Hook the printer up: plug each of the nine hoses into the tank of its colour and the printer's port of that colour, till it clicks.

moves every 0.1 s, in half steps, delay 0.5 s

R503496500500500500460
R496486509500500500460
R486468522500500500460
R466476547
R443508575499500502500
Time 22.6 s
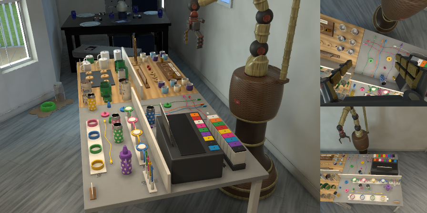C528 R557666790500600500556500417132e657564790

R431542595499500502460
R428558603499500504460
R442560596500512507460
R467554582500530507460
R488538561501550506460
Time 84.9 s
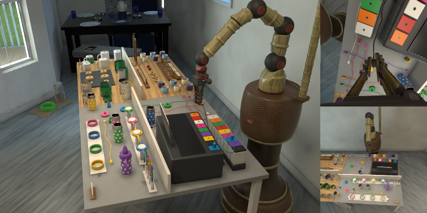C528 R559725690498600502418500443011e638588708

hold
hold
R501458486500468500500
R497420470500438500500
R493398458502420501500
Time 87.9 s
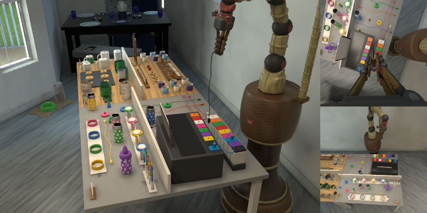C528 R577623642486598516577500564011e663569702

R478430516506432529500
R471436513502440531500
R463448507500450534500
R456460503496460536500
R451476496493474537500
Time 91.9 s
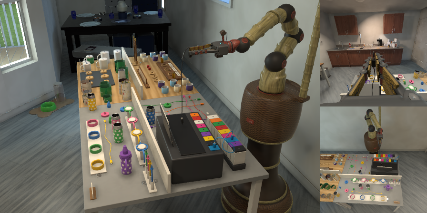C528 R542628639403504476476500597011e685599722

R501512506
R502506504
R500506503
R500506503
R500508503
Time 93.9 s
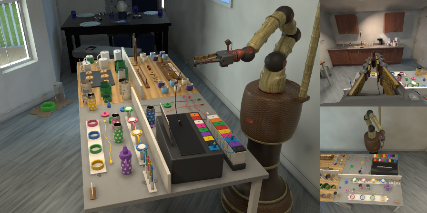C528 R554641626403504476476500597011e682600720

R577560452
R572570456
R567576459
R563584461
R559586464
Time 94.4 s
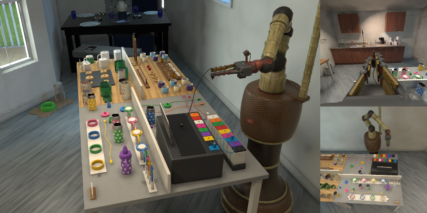C528 R575652610403504476476500597011e679601714

R555590468
R551590470
R546594474
R542598476
R537602480
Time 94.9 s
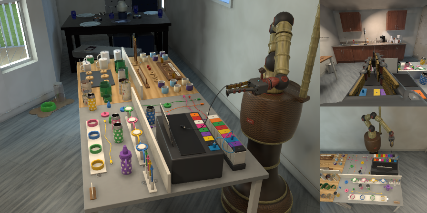C528 R590671600403504476476500597011e677608700

R531604485
R523604489
R517602493
R511600495
R507594500
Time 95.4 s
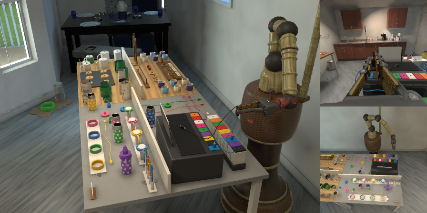C528 R602697593403504476476500597011e677617680

R503580502
R502562504
R499534504
R499512504500500500500
hold
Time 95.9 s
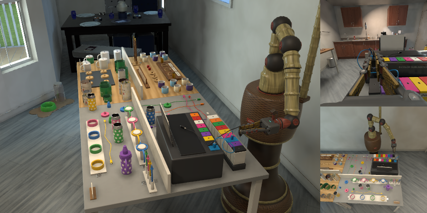C528 R606724590403503476476500597011e677633664

hold
hold
hold
hold
R502494501
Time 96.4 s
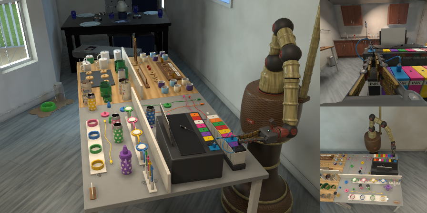C528 R606733590403503476476499597011e677640660

hold
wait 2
R500498503e497504490
R501502506
R502504504
R502506504
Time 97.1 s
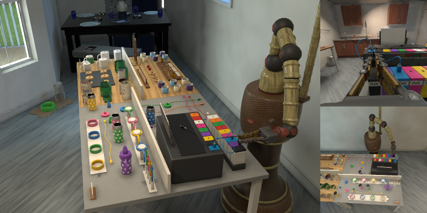C528 R606733590403504476476499597011e677640660

R502506504
R501508506
R500508503
R500506503
R500506503
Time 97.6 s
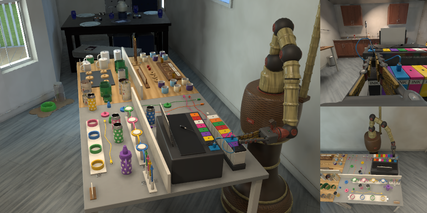C528 R606734590403503476476499597011e677641659

R500508503
R500508503501500496500
R500510503
R500512503
R500516503501498496500
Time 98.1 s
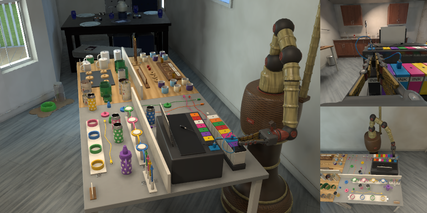C528 R606737591403503476476499597011e677643658

R500520503
R499522504
R500522503
R499522504
R499526504
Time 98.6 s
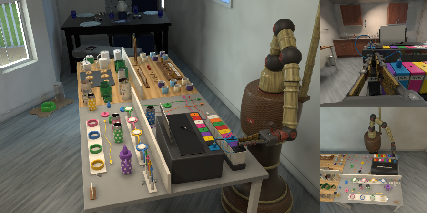C528 R606738591403504476476500597011e676644657

R499530504
R499536504
R498500499500500500500
hold
hold
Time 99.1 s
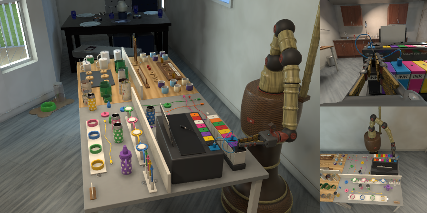C528 R606739590403502476476500597011e676645656

hold
hold
hold
R500496503500500500500
hold
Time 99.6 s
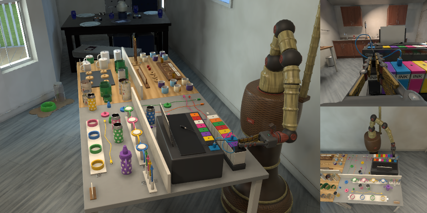C528 R606739590403501477477499597011e677646656

hold
hold
R502496504
hold
hold
hold
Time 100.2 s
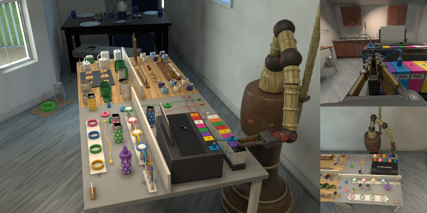C528 R606739590403501477477499597011e677646656

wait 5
R500496503500500500513
hold
hold
hold
hold
R500496503
hold
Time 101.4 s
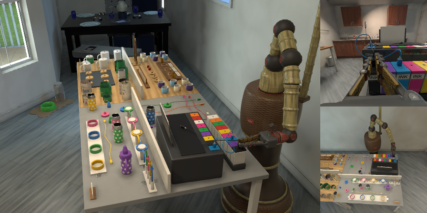C528 R606739590403501477477499597011e677645656

hold
R518472506498498499504
R531442508498498496500
R531406508500500490500
R520388510504502481500
R510388507509502467500
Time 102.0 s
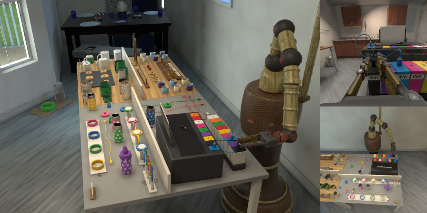C528 R606739590403502477477499597024e677645656

R504400505510502455500
R499410502512504447500
R496416502513506445500
R493418503511514444500
R490420503508524444500
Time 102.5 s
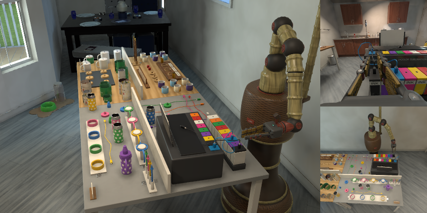C528 R612721592404511476476500597028e680622669

R484422501504536446500
R476430502503546448500
R471440506498554452500
R467448508496558455500
R462456515491562459500
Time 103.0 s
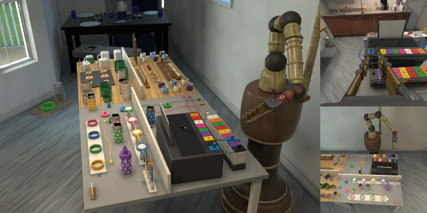C528 R611699592418555485482500598028e677595685

R460462518487564463500
R458470521483564465500
R455474521481562469500
R454480523477562471500
R454484526474562474500
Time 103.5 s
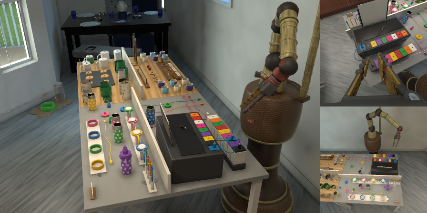C528 R603684593453587515531500595028e667587677

R456488527471562479500
R456492527469562482500
R457496528466562485500
R456498527468564489500
R457500528472566494500
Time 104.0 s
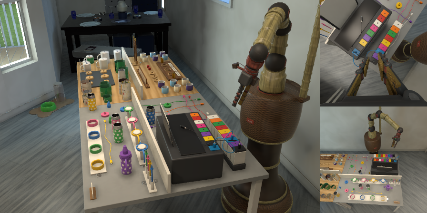C528 R593679597486598516573499568028e654587675

R456500527477568498500
R456502527483570500500
R455504524489570502500
R455502524495570504500
R455502524500572503500
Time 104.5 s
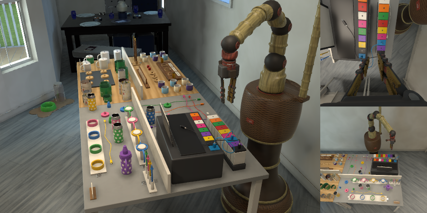C528 R581678603503600491598499519028e649585686

R454502523502572501500
R452502522502572501500
R454504523500574500500
R454504523500574500500
R454506523502572501500
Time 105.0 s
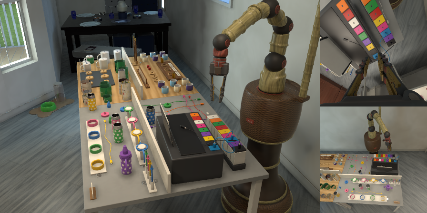C528 R568679609491598481588499452028e649584690

R455506521502572501500
R455512521500574503500
R455516521500574503500
R456520520502572501500
R459524519500572500500
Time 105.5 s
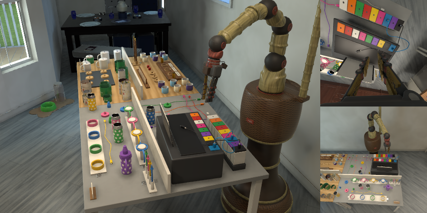C528 R555681614483598491541499409028e644586687

R457536518500572500500
R458548521502572501500
R459576519500564503500
R460600518500554503500
R474616516500532500500
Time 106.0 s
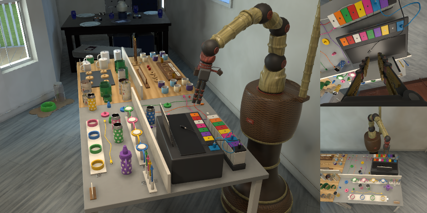C528 R545686618481598503484500401028e635592681

R489610509
R501594506
R505570504
R503540502
hold
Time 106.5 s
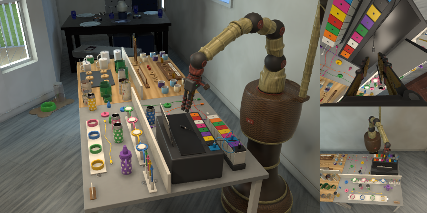C528 R533708622486598514433501426028e622605673

Re490494490
hold
hold
R502498504
R505500504499502502500
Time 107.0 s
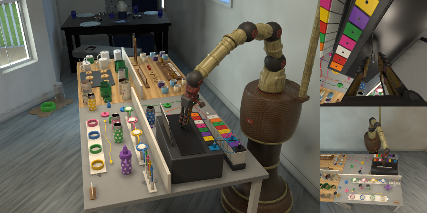C528 R533724622486598514433501426028e619612671

R509502504500506503500
R509504504
R508506503
R503508502
R500508503
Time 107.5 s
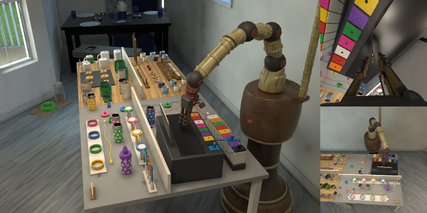C528 R533724622486598514433501426028e619610671

R500508503
R500508503
R502508504
R500506503
R500506503
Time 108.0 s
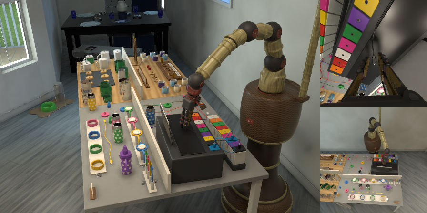C528 R534727622485598515431500428028e619611671

R500508503
R502508504
R502496504
hold
hold
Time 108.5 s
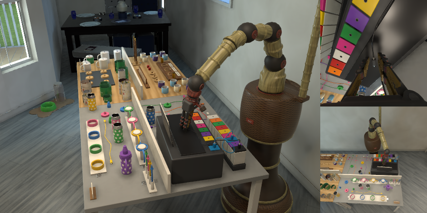C528 R534729622485598514431500428028e618612670

hold
hold
hold
R502498504500500500471
hold
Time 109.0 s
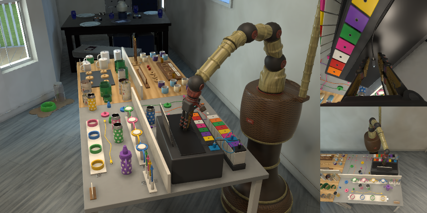C528 R534729622485598514431500427028e618612670

hold
R502498504
hold
hold
hold
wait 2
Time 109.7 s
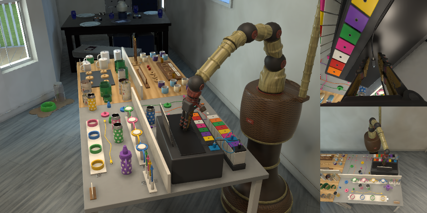C528 R534729622485598514431500428025e618612670

hold
hold
hold
hold
hold
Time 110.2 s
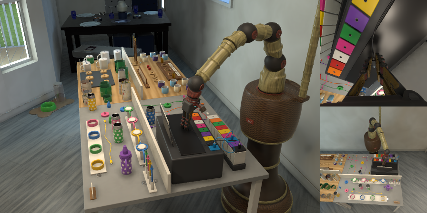C528 R534729622485598515431500428012e618612670

hold
hold
hold
R500498503
hold
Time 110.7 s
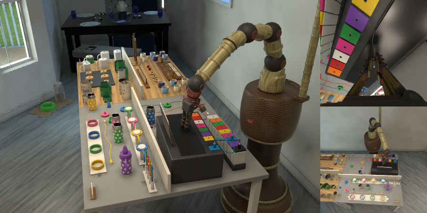C528 R534729622485598515431500428011e618612670

hold
R508464499
R520432490
R542404469497502500500
R564402453495502496500
R570394445485502484500
R566388447472504470500
R558386458459506458500
R553386464449508451500
R550386465444508447500
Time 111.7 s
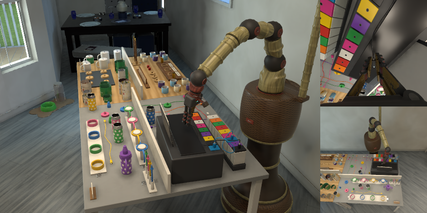C528 R542714616485598513431499428011e626604671

R551388463444508447500
R554392460443506449500
R554400460442506450500
R549438459444506452500
R543486462446506456500
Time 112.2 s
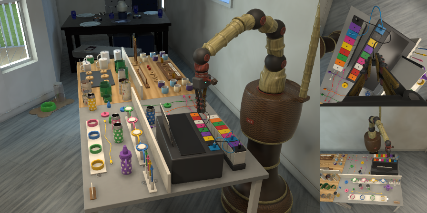C528 R556689605514598483427499431011e627593680

R520542475451506459500
R499580492456506465500
R487604501461506469500
R485612504464506471500
R485622504472504480500
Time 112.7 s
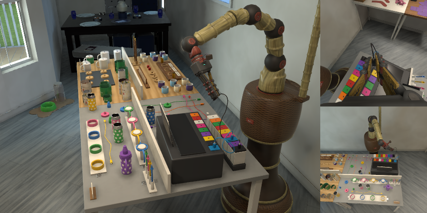C528 R569667595548566442424499436011e623594686

R486630502482504487500
R484624498
R484610498
R481586499
R483564500
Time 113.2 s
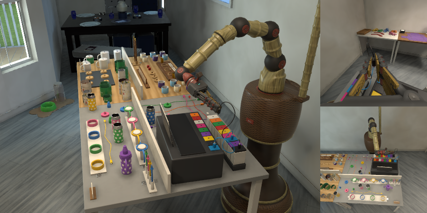C528 R568690592559527424421500439011e606617684

R490534500
Re496534499
hold
hold
hold
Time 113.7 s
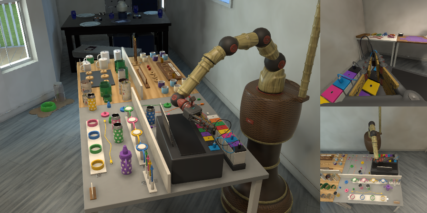C528 R563718591559520422420499440011e596637680

hold
hold
hold
R502498504
R502500504
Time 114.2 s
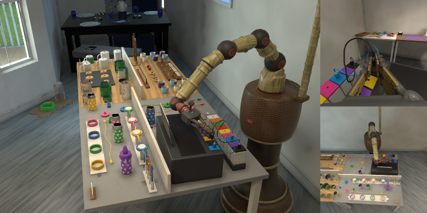C528 R563721591558521422420499440011e596639680

R500504503
R502506501
R502508501
R502508501
R502506501
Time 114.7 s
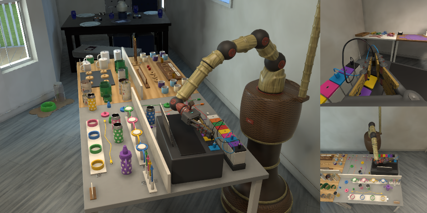C528 R562722592558521422420499440011e596639680

R503506502
R503508502
R503508502
R504510501502500501500
R504514501503500502500
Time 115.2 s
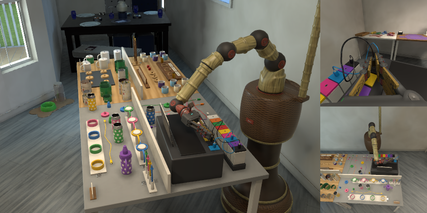C528 R562725591558521422420499440011e595641680

R506516499
R506520499
R506522499
R506526499
R506530499506500502500
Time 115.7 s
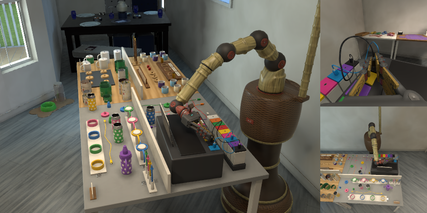C528 R562726591558521421420499440011e594643680

R506532499
R506536499
R506532499
R506538499
R501500498500500500500
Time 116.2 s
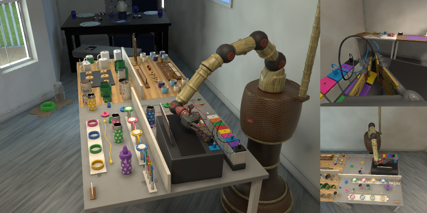C528 R562727592559520422420498440011e593645679

hold
hold
hold
hold
hold
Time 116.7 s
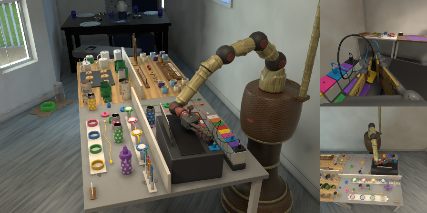C528 R562727592560518422421498439011e593647679

R503496502500500500500
hold
hold
hold
hold
R503496502500500500513
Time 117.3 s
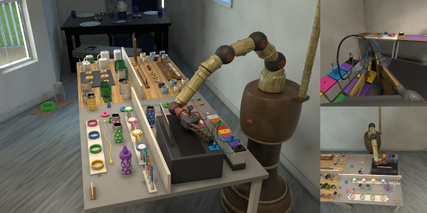C528 R562727592560519422421499439011e593646679

hold
hold
hold
hold
R500496500
hold
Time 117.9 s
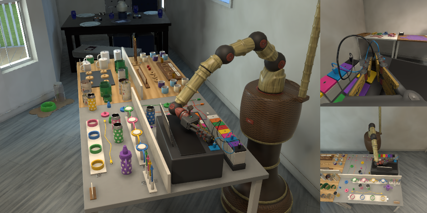C528 R562727592560519422421499439011e593645679

hold
hold
hold
hold
R503496502500502503500
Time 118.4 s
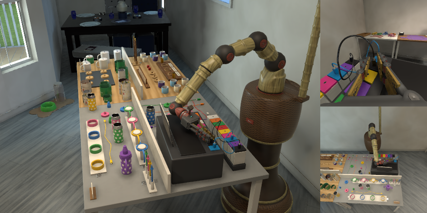C528 R562727591560519422421499439024e593645679

hold
R503496502
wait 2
R489472515500500500504
R480442528
R477404528
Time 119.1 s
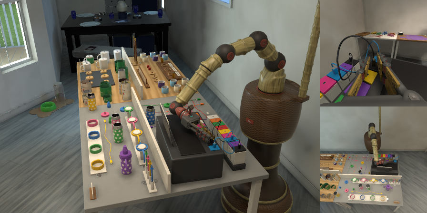C528 R562727592559520422420498439024e594644679

R488382521
R493362513505498504500
R499360512513498509500
R500364517521500515500
R502374528528500520500
